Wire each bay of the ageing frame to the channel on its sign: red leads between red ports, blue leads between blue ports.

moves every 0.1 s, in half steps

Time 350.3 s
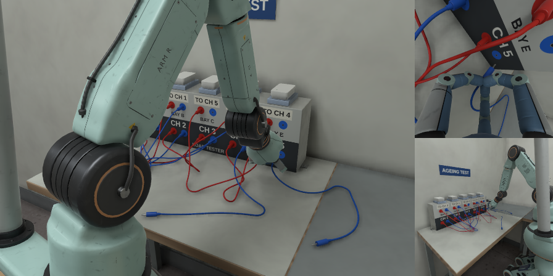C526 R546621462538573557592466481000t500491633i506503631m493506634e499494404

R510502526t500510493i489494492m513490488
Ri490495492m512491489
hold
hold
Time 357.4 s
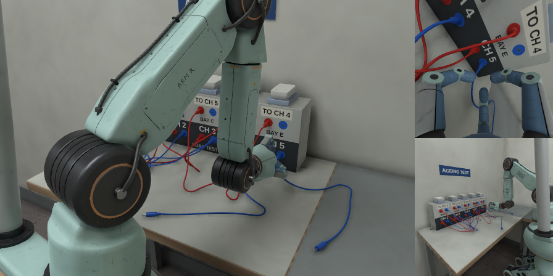C526 R543617459547531582581448473028t500475632i518511633m481511632e512508410

R510458459441474462500t500503500
R520460460428474459500t500502500
R519456448422476459500
R517454436423474462500
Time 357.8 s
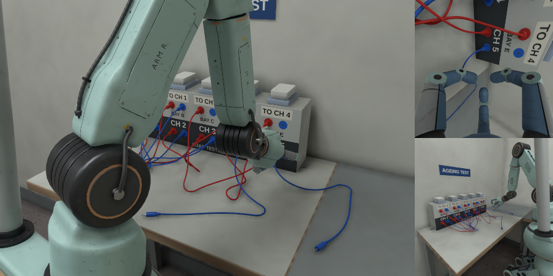C526 R545607447547557568560424523026t500479633i518510632m481511633e496487393

R517456426427472463500
R520462416427466463500
R522466414429462467500
R520478431441466477500
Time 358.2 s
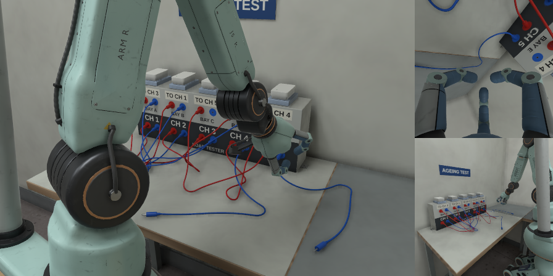C526 R549599428551574544528438573026t500479633i518510632m481511633e480477378

R521488447449470486500
R521494453452472492500
R528498450447466498500
R533502444437458507500
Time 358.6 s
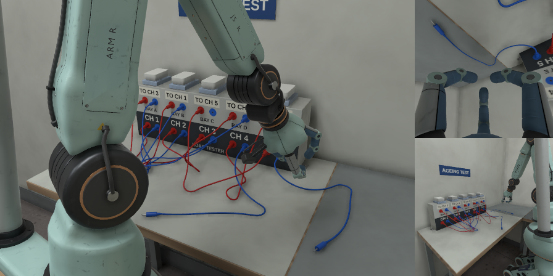C526 R553598417548584526503469595026t500479633i518510632m481511633e477476375

R538508441435452519500
R540512442437450529500
R538522448445450538500
R535528451449448546500
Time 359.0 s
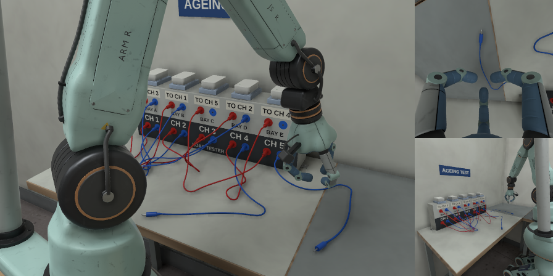C526 R560601403524597498468510594026t500479633i518510632m481510633e487479380

R534536456458448551500
R532544459466448557500
R526550465476450563500
R521556468484450567500
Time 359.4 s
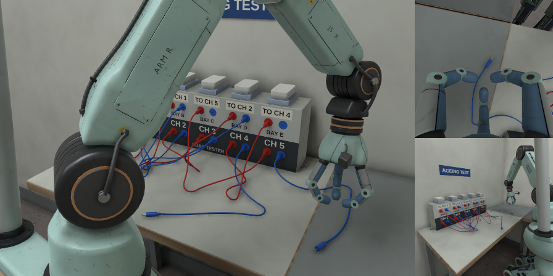C526 R566610394487596475430509571026t500479633i518510632m481510633e511493388

R515560479491456565500
R509562486497460563500
R497558497502470548500
R489552507501482530500
